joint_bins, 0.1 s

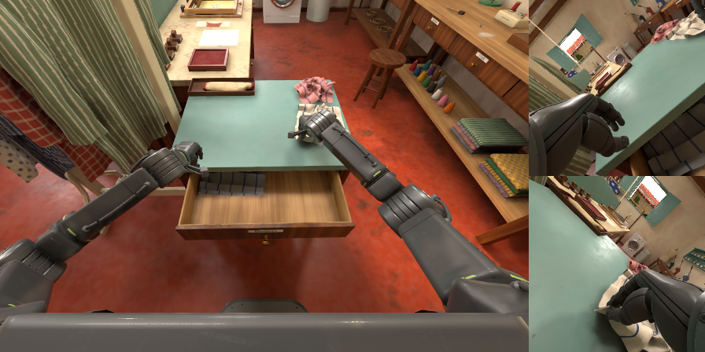R joints 48 20 -49 70 18 -54 38, 691 -136 846, 19 1 -98, 98 5 19, 0, tips 12 30 106, 19 41 105, 7 42 107, -9 36 47, -18 35 43. L joints 28 47 -44 116 12 -66 55, 544 210 874, 26 1 -97, -97 -1 -26, 15, tips 13 -25 104, 20 -53 105, 5 -53 105, -9 -34 55, -18 -33 50. Torso joints 719. Base. Head 0 54. Camera 127 0 1379, 58 0 -82, 0 -100 0

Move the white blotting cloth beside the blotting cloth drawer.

126 126 127 133 124 124 131 2 128 128 128 128 128 128 128 128 128 128 128 128 128 128 128 128 130 129 127 130 130 127 47 128 128 128 128 128 128 128 128 128 128 128 128 128 128 128 128 128 128 128 128 128
